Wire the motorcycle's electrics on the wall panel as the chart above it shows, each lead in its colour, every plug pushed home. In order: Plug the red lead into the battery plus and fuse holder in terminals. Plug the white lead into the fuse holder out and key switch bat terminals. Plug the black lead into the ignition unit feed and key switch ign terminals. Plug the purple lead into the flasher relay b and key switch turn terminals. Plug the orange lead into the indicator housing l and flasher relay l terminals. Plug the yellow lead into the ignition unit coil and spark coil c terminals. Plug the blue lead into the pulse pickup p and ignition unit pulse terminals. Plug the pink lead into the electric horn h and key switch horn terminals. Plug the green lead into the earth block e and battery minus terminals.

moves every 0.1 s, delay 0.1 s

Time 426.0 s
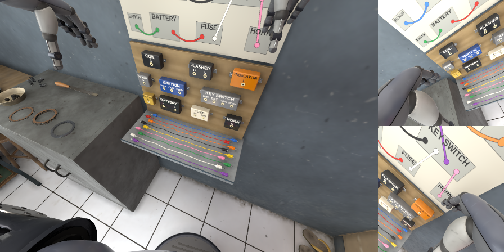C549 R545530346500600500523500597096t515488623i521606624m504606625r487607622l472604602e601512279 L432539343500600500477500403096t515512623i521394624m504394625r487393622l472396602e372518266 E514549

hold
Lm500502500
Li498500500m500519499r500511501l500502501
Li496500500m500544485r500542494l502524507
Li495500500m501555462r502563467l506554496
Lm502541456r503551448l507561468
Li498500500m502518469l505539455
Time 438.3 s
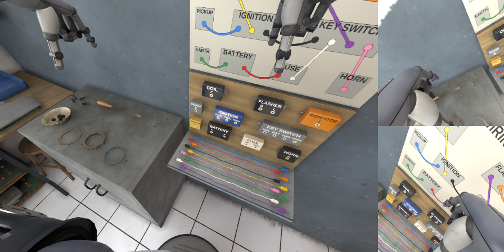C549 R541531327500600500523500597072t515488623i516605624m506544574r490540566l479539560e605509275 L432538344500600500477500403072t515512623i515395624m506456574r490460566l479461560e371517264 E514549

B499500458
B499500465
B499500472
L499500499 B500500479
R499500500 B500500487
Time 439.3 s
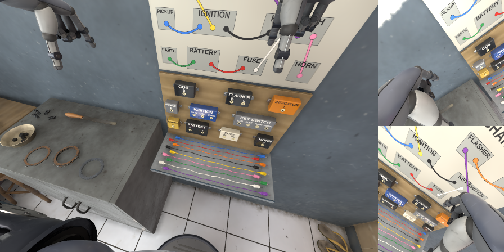C549 R541531327500600500523500597072t515488623i516605624m506544574r490540566l479539560e606508273 L431539343500600500477500403072t515512623i515395624m506456574r490460566l479461560e372518266 E514549

hold
E494495
E475482
E453466
E442458
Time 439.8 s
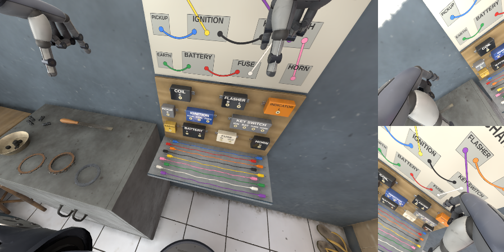C547 R536531328500600500518500598072t515488623i516605624m506544574r490540566l479539560e603509277 L426539339500600500482500402072t515512623i515395624m506456574r490460566l479461560e370519259 E511547

E452465
hold
hold
hold
hold
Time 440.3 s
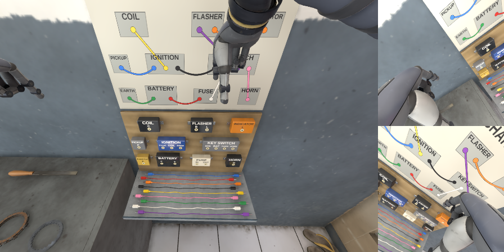C539 R516534332500600500499500600072t515488623i516605624m506544574r490540566l479539560e592512295 L406542321500600500501500400072t515512623i515395624m506456574r490460566l479461560e367522232 E500539

hold
hold
Rt500502500i500499500 L503506500502502501500t500498500i500501500
Rt500510501i500491501 L507515500504505502500t500490501i500509501
Rt500513501i500488501 L512526499506508504500t500487501i500512501
Rt500515501i500484501 L516536499508511505500t500485501i500516501
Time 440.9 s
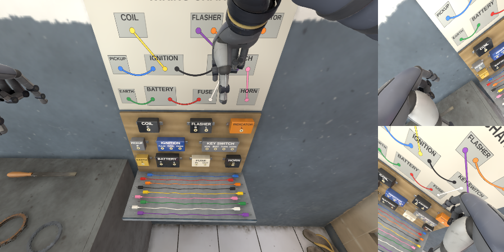C539 R516534332500600500499500600063t515494624i516599625m506544574r490540566l479539560e592512295 L407547321498600504497504400063t515506624i516401625m506456574r490460566l479461560e365525232 E500539

Rt500513500i500486500 L518542500510513506500t500487500i500514500
Rt500513500i500487500 L519545502510514506500t500487500i500513500
Rt500514500i500487500 L517545507510514506500t500486500i500513500
Rt500513500i500487500 L513546513511515506500t500487500i500513500
Rt500510500i500488500 L510546518511515507500t500490500i500512500e504559507
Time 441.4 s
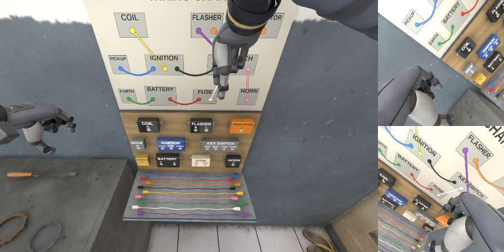C539 R516534332500600500499500600031t515515624i516577625m506544574r490540566l479539560e592512295 L416569324490597523471519406031t515485624i516423625m506456574r490460566l479461560e360550235 E500539

Rt500509500i500489500 L509546521510514507500t500491500i500511500e506544501
Rt500509500i500496500 L511545517510514507500t500492500i500504500e507539496
Rt500503500i499496500 L514545513511514506500t500497500i500504500e510542493
Rt500504500 L516546507511514506500t500496500e511538487
Rt500502499i500496499l500500499 L519546502511514506500t500498499i500503499l500500499e511534483
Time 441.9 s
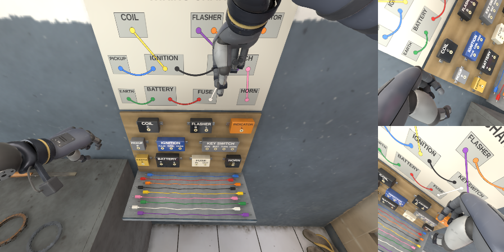C539 R516534332500600500499500600013t515527624i515566625m506544574r490540566l479539560e592512295 L422593333488589544445531422013t515474624i516434625m506456574r490460566l479461560e364577236 E500539

Rt501511497i502489497m500500498r500501498l500500498 L522546495511514506500t501489497i501511497m500500498r500499498l500500498
Rt500503499i500497499m501500500r500501500l500500499 L525546490511514506500t500497499i500502499m500500501r500499500l500500499
Rt500507498i500493498m500500498r500501498l500500499 L527545484511514506500t500492498i500507498m500500499r500499498l500500499
Rt500510497i501491497m500500497r500500497l501500497 L528544481510514506500t499504502i499495502m500500501r500500501l500500501
Rt501510497r500500497 L528543479510514506500t500499500i500501500m500500499r499500500l500499500
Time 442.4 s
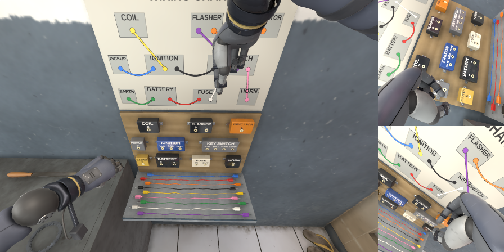C539 R516534332500600500499500600001t516535622i516557623m506544573r490541565l479539558e592512295 L435617329492577563424536446001t516465622i516442623m506456573r490459565l479461559e371593225 E500539

Rt499492503i498509503m500500502r500500502l500500502 L526543481510513506500t500505502i499495502m500500501r500500501l500500501
Ri498512504m500499503r500500502l500500502 L523542486509513506500t500503501
Rm500500502r500500502 L520540492508512505500
Rm500500501r500500501l500500501 L514531497507510504500
L508520499504507502500i500499500
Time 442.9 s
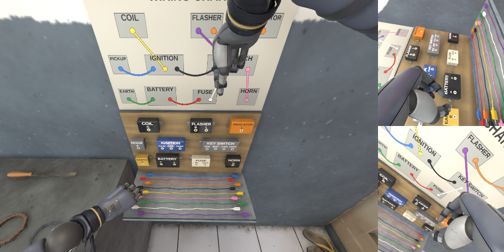C539 R516534332500600500499500600009t515530625i515563625m506543573r490540565l479539558e592512295 L448639323501565576411535471009t515470625i515437626m506456574r490459566l479461559e376601219 E500539

Rm500500501 L503510500502503501500
hold
hold
hold
hold
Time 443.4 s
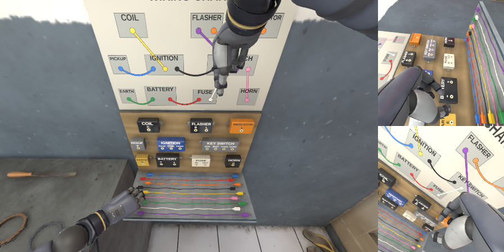C539 R516534332500600500499500600010t515529625i515564626m506543574r490540566l478539559e592512295 L450642323503562578409534476009t515470625i515436626m506456574r490459566l479461560e377602220 E500539

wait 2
R499503501499501502500
R497507502498502505500
R494512504496503509500
R492517506494505513500
R491522507492507517500
